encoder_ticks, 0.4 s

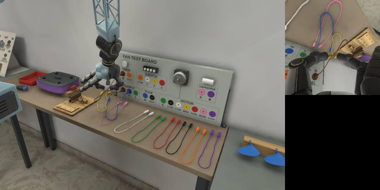R joints 43 47 30 120 -4 7 -135, 668 -102 150, 31 26 -92, -44 89 10, 23, tips 0 -24 158, 30 125 157, 0 22 160, -30 125 157. Torso joints 645. Camera -171 -590 601, 84 29 -45, 34 -94 2
2542,2580,2392,3411,2004,2125,510,23,0,-24,158,30,125,157,0,22,160,-30,125,157,645

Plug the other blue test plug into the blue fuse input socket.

2487,2587,2332,3377,1946,2235,417,23,0,-25,157,30,124,157,0,23,160,-30,124,157,645
